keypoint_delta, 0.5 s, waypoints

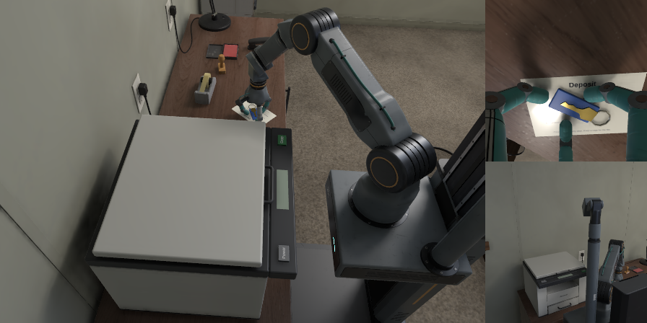R 74 955 1042, 0 100 0, -20 0 98, 50, tips 0 -32 134, 29 16 136, -29 16 136. Camera 960, 2 76 64, 100 -2 0

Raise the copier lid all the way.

R512359417505505508473494518t500495505i503502503m496502503
